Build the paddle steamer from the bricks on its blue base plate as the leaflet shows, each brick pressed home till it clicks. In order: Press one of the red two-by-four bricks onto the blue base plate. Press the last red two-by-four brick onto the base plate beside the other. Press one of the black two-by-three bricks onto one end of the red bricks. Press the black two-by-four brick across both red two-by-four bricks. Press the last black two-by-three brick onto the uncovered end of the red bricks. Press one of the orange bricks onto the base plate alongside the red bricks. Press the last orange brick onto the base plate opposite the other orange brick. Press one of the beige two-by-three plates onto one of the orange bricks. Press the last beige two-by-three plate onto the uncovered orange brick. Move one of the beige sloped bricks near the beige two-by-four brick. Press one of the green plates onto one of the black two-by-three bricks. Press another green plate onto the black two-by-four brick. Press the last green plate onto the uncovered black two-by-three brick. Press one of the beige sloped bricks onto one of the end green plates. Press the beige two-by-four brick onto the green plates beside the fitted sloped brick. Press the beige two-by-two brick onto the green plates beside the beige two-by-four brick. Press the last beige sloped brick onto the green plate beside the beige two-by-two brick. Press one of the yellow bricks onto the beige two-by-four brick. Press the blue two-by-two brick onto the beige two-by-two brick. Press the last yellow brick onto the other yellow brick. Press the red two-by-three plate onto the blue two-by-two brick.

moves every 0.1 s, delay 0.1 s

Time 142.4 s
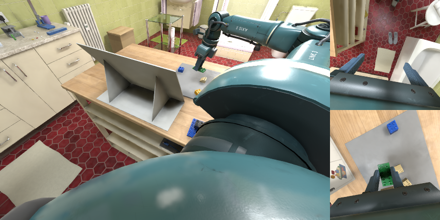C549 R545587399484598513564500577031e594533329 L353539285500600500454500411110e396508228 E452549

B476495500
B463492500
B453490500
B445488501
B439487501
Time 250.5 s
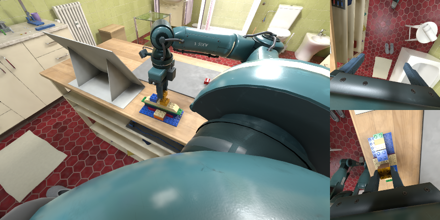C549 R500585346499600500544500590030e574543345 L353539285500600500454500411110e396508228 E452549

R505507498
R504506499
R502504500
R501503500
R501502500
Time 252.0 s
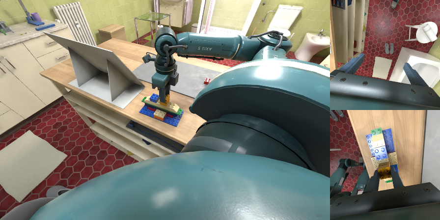C549 R502589345499600501544500590030e577542343 L353539285500600500454500411110e396508228 E452549

R501508500
R501509500499500499500
hold
R502510500
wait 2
R500506500
R499502500
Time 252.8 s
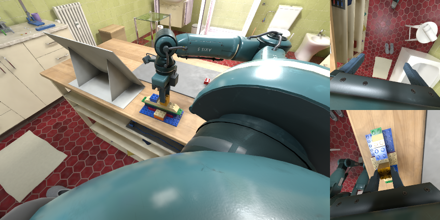C549 R502590345499600501544500590030e577542343 L353539285500600500454500411110e396508228 E452549

R498501500500500500500
R498500500500500500514
hold
hold
hold
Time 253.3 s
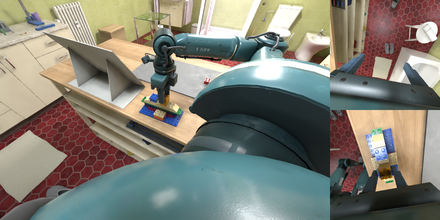C549 R502590345500600501544500590044e576543343 L353539285500600500454500411110e396508228 E452549

R500499500
R500493500
R502485502499501500503
R511478510499505500500
R523475519500509500500
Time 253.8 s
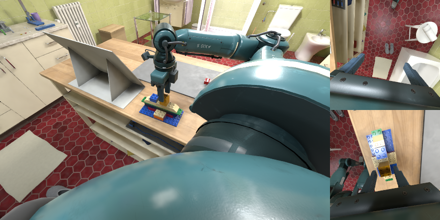C549 R502586345500600500545500589047e576542343 L353539285500600500454500411110e396508228 E452549

R534481527500513500500
R540491531500515500500
R543498534500516500500
R544500534500516499500e524484477
R544500534500516499500e520489479
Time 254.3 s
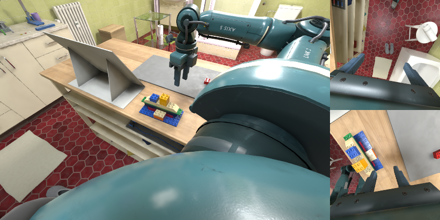C549 R522579360499600500566501575047e589532333 L353539285500600500454500411110e396508228 E452549

R544500535501517500500
R544501535501517500500
R544501534500517500500
R544501534500518499500
R544500534501518499500
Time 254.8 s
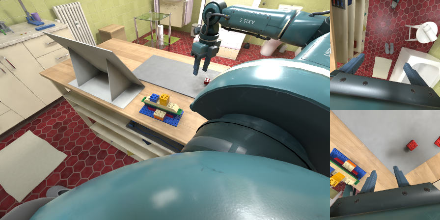C549 R544579378499600499586501552047e597526325 L353539285500600500454500411110e396508228 E452549

R544500534501517499500
R544501534500517500500
R542503534500517500500
R543507534500518499500
R541512533501517499500
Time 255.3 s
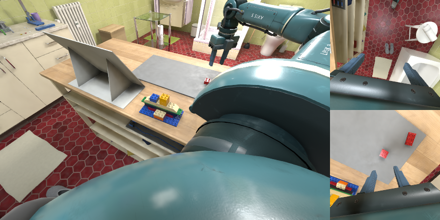C549 R567579396498600500598502522047e596526326 L353539285500600500454500411110e396508228 E452549

R540517532501516499500
R538525530501516499500
R533532527500516499500
R526537521500514499500
R518538515501512500500
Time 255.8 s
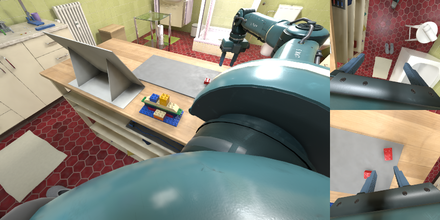C549 R587592411498600500600502492047e588534335 L353539285500600500454500411110e396508228 E452549

R510530508501509499500
R503520504500505499500
R500510501
R499504501501501500500
hold
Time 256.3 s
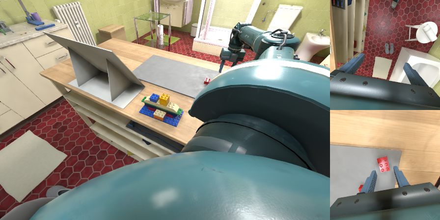C549 R591603414498600500598502481047e581541340 L353539285500600500454500411110e396508228 E452549

R500500500500500500500
hold
hold
R499507500500499500500
R498513499500498500500
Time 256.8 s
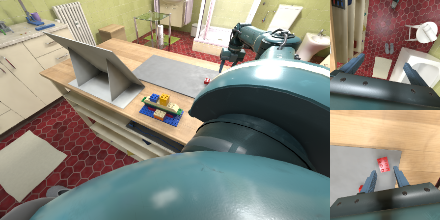C549 R591604414498600500598502481047e581541340 L353539285500600500454500411110e396508228 E452549

R498516499
R499514500
R500511500
R500509500
R500506500
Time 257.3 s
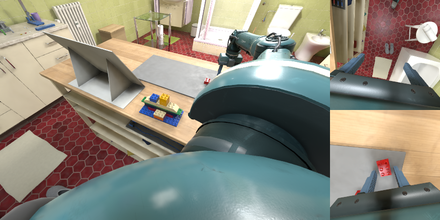C549 R590611414498600500598502482047e580543341 L353539285500600500454500411110e396508228 E452549

R500504500
hold
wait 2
R500500500
R500499500
hold
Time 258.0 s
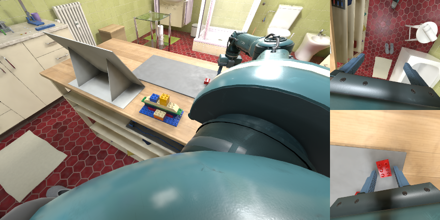C549 R590612414498600500598502482047e580544341 L353539285500600500454500411110e396508228 E452549

hold
R500499500501500500460
R500499500501500500460
R500500500500500500460
R500500500499500500464
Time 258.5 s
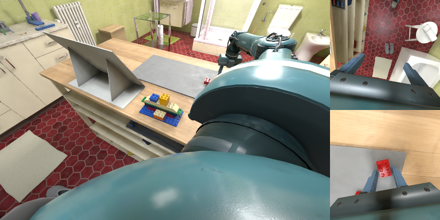C549 R590611414498600501598502482036e581543340 L353539285500600500454500411110e396508228 E452549

hold
hold
R500501500
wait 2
R500493500
R500484500
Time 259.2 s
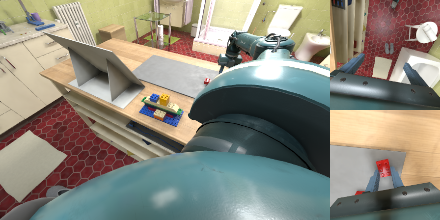C549 R590611414498600500598502482031e580543341 L353539285500600500454500411110e396508228 E452549

R498469499500497500500
R494458497500493500500
R485454491500490500500
R476458486500488500500
R468465480500486500500e520484483
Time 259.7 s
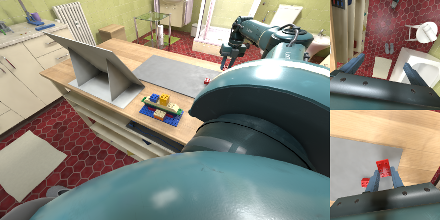C549 R587594412499600501600501491031e585536337 L353539285500600500454500411110e396508228 E452549

R462471477500485501500
R458478475499485501500
R455484473499485501500
R454491472499484501500
R454495471499484501500
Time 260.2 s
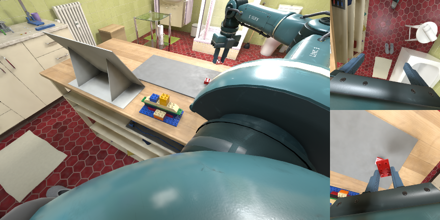C549 R568580400499600501598500518031e593530329 L353539285500600500454500411110e396508228 E452549

R452498471499484501500
R452500471500484500500
R453501471500483500500
R453501471499484501500
R453501471499484501500
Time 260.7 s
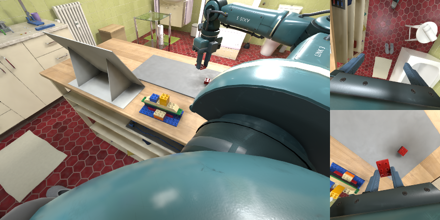C549 R544578385500600502589499546031e593529329 L353539285500600500454500411110e396508228 E452549

R453500471499484500500
R454500471500484500500
R453500471500484501500
R453500471499484501500
R453500471499485500500
